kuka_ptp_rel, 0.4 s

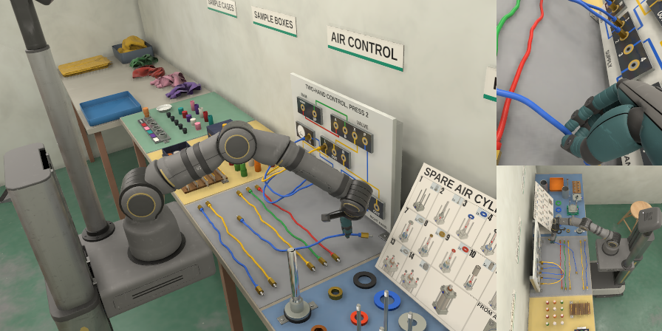R joints 19 61 -13 68 -124 -64 61, 553 -130 48, 0 -1 -100, 47 88 -1, 2, tips 13 32 103, 18 48 105, 3 47 105. Torso joints 581. Base. Camera -78 -1028 881, 33 81 -48, 89 -44 -12

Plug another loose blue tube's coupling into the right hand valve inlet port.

PTP_REL {A1 0.40, A2 -2.77, A3 2.70, A4 10.21, A5 1.59, A6 6.02, A7 -5.88}
GRIP(0.0)
